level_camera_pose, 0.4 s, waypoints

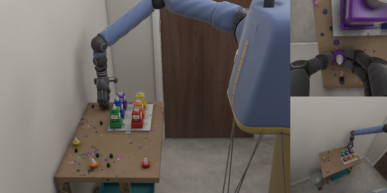R -282 922 1717, 1 100 0, -17 0 -99, 24, tips 0 -24 175, 15 22 177, -15 23 177. Base. Camera 946, -3 46 89, 100 6 0
R429730679501600500483500401024t500500500i500500500m500500500 B500500500

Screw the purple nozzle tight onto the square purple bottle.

R432716678500600500530500404010t500513495i500490497m500490497
